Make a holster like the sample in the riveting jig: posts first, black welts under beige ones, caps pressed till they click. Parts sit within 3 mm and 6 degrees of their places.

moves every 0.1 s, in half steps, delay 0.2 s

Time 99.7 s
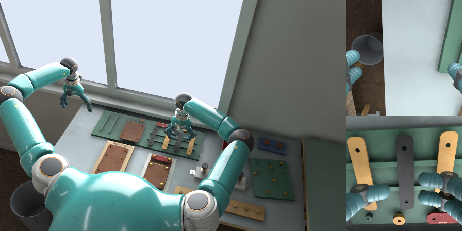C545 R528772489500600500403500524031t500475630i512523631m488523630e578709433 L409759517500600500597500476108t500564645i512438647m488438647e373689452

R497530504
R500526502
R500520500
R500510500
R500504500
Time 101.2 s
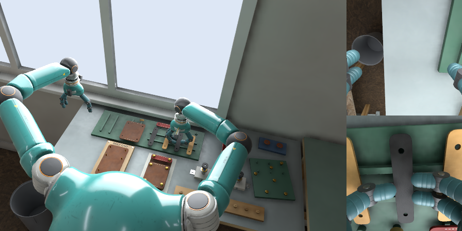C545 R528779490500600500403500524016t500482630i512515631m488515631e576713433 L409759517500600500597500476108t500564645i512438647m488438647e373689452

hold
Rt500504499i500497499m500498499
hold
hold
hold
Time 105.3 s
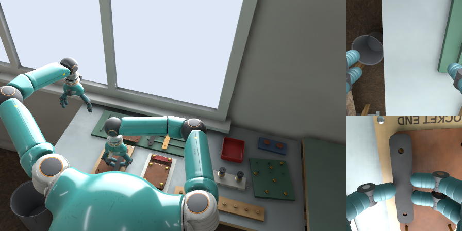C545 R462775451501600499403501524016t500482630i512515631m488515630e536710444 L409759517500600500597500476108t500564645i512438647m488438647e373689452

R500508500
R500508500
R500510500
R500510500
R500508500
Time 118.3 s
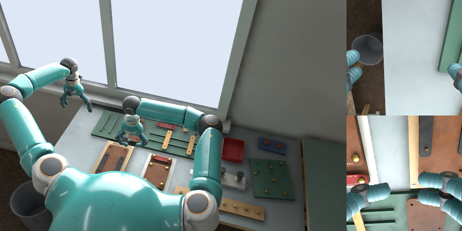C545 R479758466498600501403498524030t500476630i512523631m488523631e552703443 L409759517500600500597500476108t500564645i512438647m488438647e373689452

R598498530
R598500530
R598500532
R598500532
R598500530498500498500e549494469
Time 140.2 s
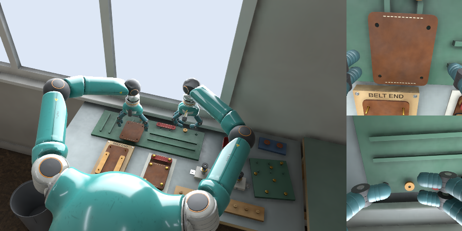C545 R535757495500600500403500524029t500476630i512522631m488522631e577704433 L474771501500600500597500476108t500564645i512438647m488438647e410692469

L500524500
L500516498
L500510500
hold
hold
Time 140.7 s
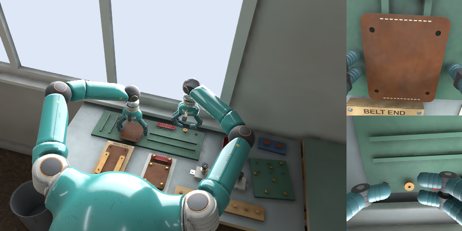C545 R535757495500600500403500524029t500476630i512522631m488522631e577704433 L474779501500600500597500476108t500564645i512438647m488438647e410696470

Lt500494500i500504500m500504500
Lt500493500
Li500504500m500505500
Li500505500m500505500
Li500505500m500505500
Lt500499500i500505500m500505500
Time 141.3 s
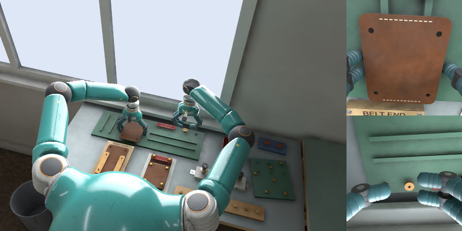C545 R535757495500600500403500524029t500476630i512522631m488522631e577704433 L474779501500600500597500476097t500557645i512443647m488443647e410697470

Lt500498500i500505500m500505500
Lt500502500i500505500m500501500
Lt500497500i500502500m500502500
Lt500491501i500504501m500505501
Lt500486501i500507501m500509501
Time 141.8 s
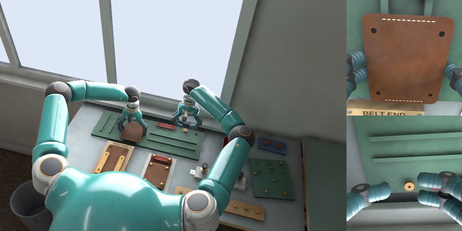C545 R535757495500600500403500524029t500476630i512522631m488522631e577704433 L474779501500600500597500476094t500558645i512447646m488447646e410697470

Lt500488501
Lt500488500i500510500m500511500
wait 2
Lm500510500
hold
L500498500
L500490498
L499476496
L495464485e491470494
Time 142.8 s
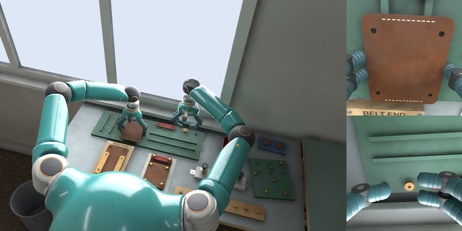C545 R535757495500600500403500524029t500476630i512522631m488522631e577704433 L474779501500600500597500476091t500556645i512448647m488448647e410697470

L489460471e479468492
L480474447e466474487
L470492427
L464498415
L463500409
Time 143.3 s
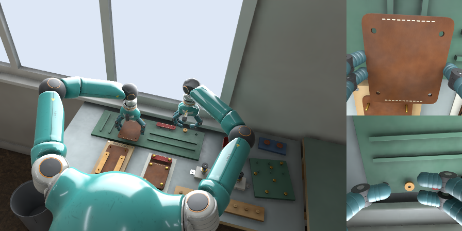C545 R535757495500600500403500524029t500476630i512522631m488522631e577704433 L470771492500600501597500476091t500556645i512448647m488448647e402689467

L464500407498500500500
L463500409
L465500411e461488480
L466500418e467488481
L471502431e476492485
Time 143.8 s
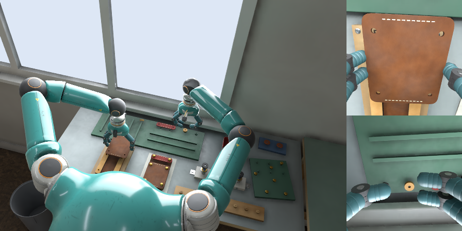C545 R535757495500600500403500524029t500476630i512522631m488522631e577704433 L461771469500600501597500476091t500556645i512448647m488448647e391687462

L479504445
L487510465
L493516484
L497514493
L500508498
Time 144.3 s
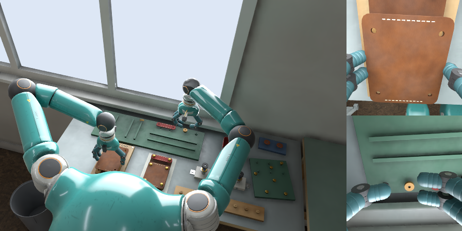C545 R535757495500600500403500524029t500476630i512522631m488522631e577704433 L454772452500600500597500476091t500556645i512448647m488448647e385685459

L500504500500502500500
hold
hold
hold
hold
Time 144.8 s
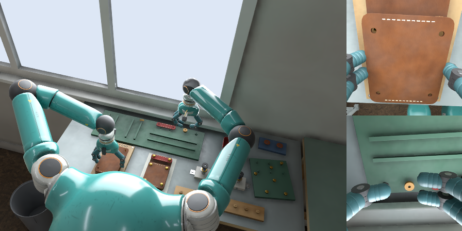C545 R535757495500600500403500524029t500476630i512522631m488522631e577704433 L454774451500600500597500475091t500556645i512448647m488448647e385687459

hold
L500502500500498500500
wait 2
L500502500
L500504500
L500506500
L500506502
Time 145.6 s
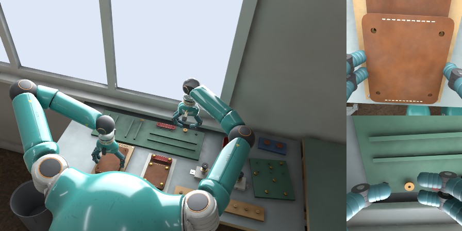C545 R535757495500600500403500524029t500476630i512522631m488522631e577704433 L454775451500600500597500476091t500556645i512448647m488448647e385687459

L500506502
L502506500
L502506500
L500504500
hold
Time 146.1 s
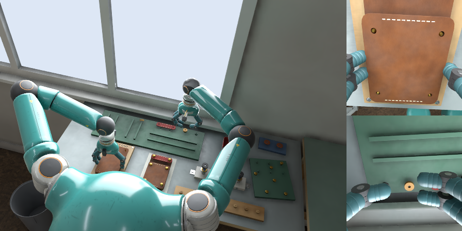C545 R535757495500600500403500524029t500476630i512522631m488522631e577704433 L454777451500600500597500476091t500556645i512448647m488448647e386688460

hold
L500500500
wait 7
R502502502 Li500508500m500509500
R502512513 Lt500494500i500504500m500504500
R503524523 Lt500501500i500499500m500499500
R507538538 Lt500502500i500499500m500499500
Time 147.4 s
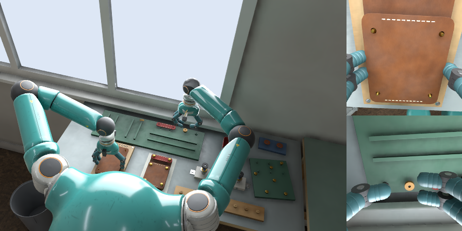C545 R535757495500600500403500524029t500476630i512522631m488522631e577704433 L454777451500600500597500476091t500556645i512448647m488448647e386688460

R509546547 L500498500t500503500i500497500m500497500
R507546544 L500482500t500503500i500496500m500496500
R505538534 L498458500t500506500i500493500m500493500
R504528521 L492434509t500504500
R502520511 L482422521t500502500e468460465
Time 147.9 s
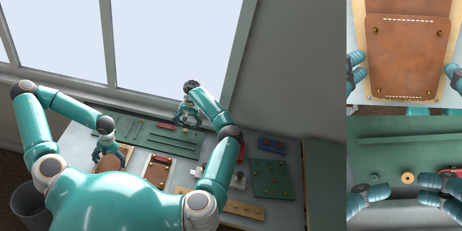C545 R537769507500600500403500525029t500476630i512522631m488522631e567711438 L453772451500600500597500476101t500561645i512443647m488443647e384686458

R501512504 L463438543t500499500
R500508502 L444462564
L434480576
L431490580
L431492580
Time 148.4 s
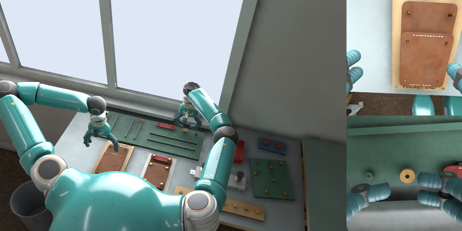C545 R537772508500600500403500525029t500476630i512522631m488522631e565713439 L444759463500600500597500476106t500562645i512439647m488440647e374681450

L429492580
L429490580
L431492578e492500490
L433492578
L436490575
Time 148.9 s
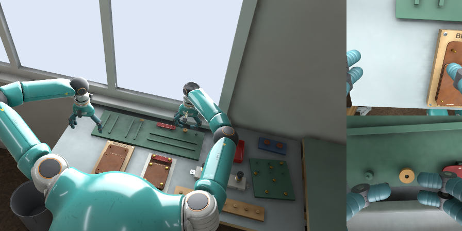C545 R537772508500600500403500525029t500476630i512522631m488522631e565713439 L423756487500600500597500476105t500562645i512439647m488439647e365684442

L444492564500500502500
L455494552
L468496538
L479498524
L489498514
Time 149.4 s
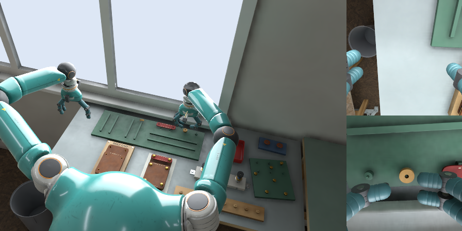C545 R537772508500600500403500525029t500476630i512522631m488522631e565713439 L409754503500600500597500476105t500562645i512439647m488439647e366685443

L494498507
L497500504
hold
hold
R498516500
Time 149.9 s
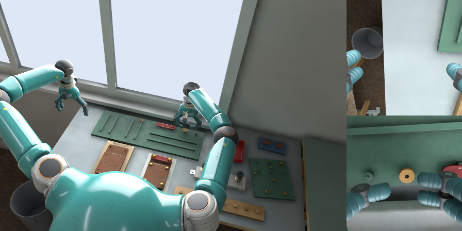C545 R537772508500600500403500525029t500476630i512522631m488522631e565713439 L407754506500600500597500476105t500562645i512439647m488439647e366686444

R498530498e498508500
R500534498
R500528500
R498522500
R500510500
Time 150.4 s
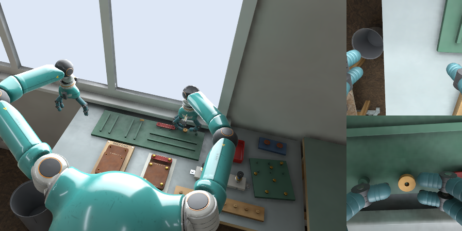C545 R537778508500600500403500525029t500476630i512522631m488522631e565714439 L407754506500600500597500476105t500562645i512439647m488439647e366685444

hold
R500502500
Rt500505500i500495500m500495500
Rt500506500
R500500500500498500500i500495500m500495500
Rt500503500i500495500m500495500
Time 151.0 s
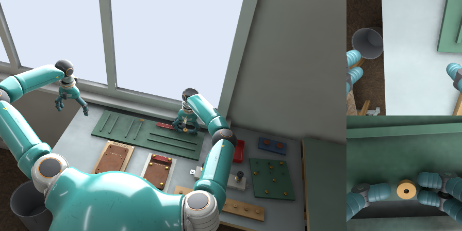C545 R537781508500600500403500525024t500479630i512520631m488520631e564716439 L407754506500600500597500476105t500562645i512439647m488439647e366685444

Rt500502500i500495500m500495500
Rt500503500i500495500m500495500
Rt500498500i500495500m500494500
Rt500500499i500499499m500499499
Rt500502498i500498498m500498498
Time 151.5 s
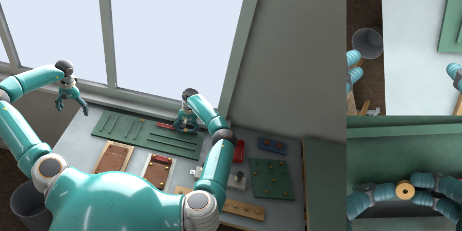C545 R537781508500600500403500524014t500483630i512514631m488514631e564716439 L407754506500600500597500476105t500562645i512439647m488439647e366685444

R502500500t500504498
Rt500505498i500497499m500497499
Rt500504499
hold
hold
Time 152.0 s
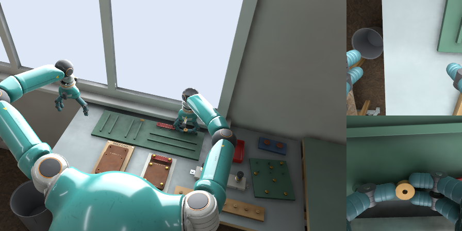C545 R537781508500600500403500524013t500483629i512513631m488513631e564716439 L407754506500600500597500476105t500562645i512439647m488439647e366685444

R500492500
R500482498
R497468493
R488462487
R464472476
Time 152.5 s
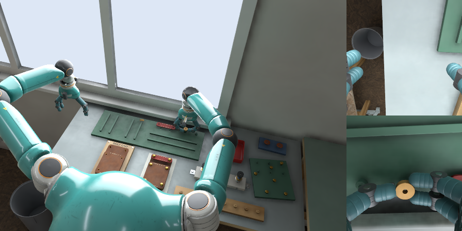C545 R537778508500600500403500524013t500483629i512513631m488513631e565715439 L407754506500600500597500476105t500562645i512439647m488439647e366685444

R439488467
R420498459
R409502455e484498507
R407504455e476498509
R407504455e469502510
